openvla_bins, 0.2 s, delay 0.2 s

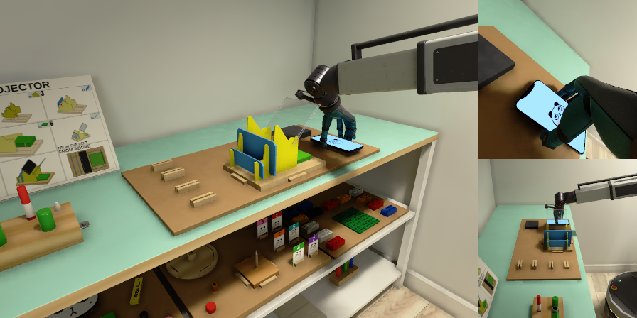R 308 -61 1010, 1 92 39, 81 -24 54, 74, tips 15 4 122, 21 93 122, 4 92 123, -13 92 120, -28 90 104. Base. Camera 1147, -3 -92 -39

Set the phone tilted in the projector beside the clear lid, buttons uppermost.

128 125 127 128 128 128 160 128 128 128 128 128 128 128 128 128 128 128 128 128 128 128 128 128 128
